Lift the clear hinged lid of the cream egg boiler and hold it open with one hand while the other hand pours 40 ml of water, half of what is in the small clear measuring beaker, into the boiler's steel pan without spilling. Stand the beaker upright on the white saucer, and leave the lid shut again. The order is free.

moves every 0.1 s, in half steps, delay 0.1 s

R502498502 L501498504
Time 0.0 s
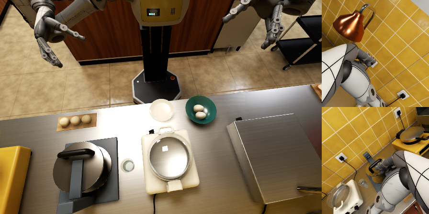C564 R425597351578548459446518418104t509490633i525612635m507613635r489613631e362638428 L559561339444529423418494557104t509510633i525388635m507387635r489387631e641581415

hold
Rr500489501
R501498504r499455493 L502498502
Ri501500500r499437468
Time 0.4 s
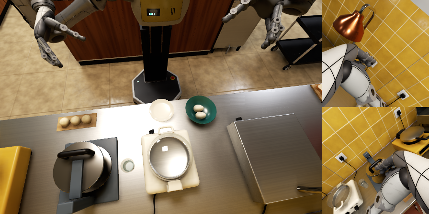C564 R425597351578548459446518418104t509490633i525612635m507613635r489611632e362638428 L559561340444529423418494557104t509510633i525388635m507387635r489387631e641580415

Rr500447443
Rr501476450
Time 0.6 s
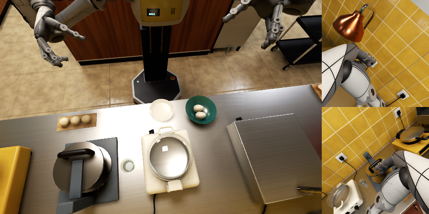C564 R425597351578548459446518418104t509490633i525612635m507613635r488567622e362638428 L559561339444529423418494557104t509510633i525388635m507387635r489387631e641580415

Rr501495473
Rr501500492
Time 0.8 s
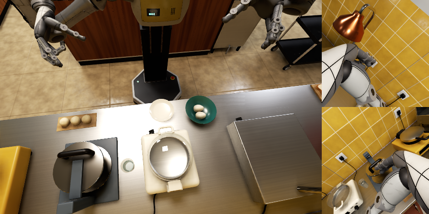C564 R425597351578548459446518418104t509490633i526612635m507613635r488543580e362638428 L559561339444529423418494557104t509510633i525388635m507387635r489387631e641580415

hold
hold
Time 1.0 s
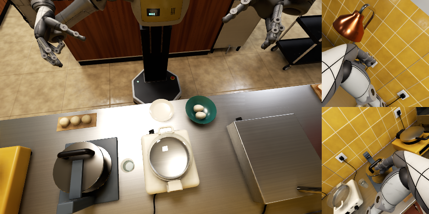C564 R425597351578548459446518418104t509490633i526612635m507613635r489543572e362638428 L559561339444529423418494557104t509510633i525388635m507387635r489387631e641580415

Lr499511501
Lr499545493
Li501500500r500563468
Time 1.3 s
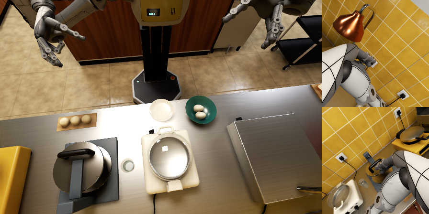C564 R425597351578548459446518418104t509490633i526612635m507613635r489543572e362638428 L559561339444529423418494557104t509510633i525388635m507387635r488389632e641580415

Lr501553444
Lr502524450
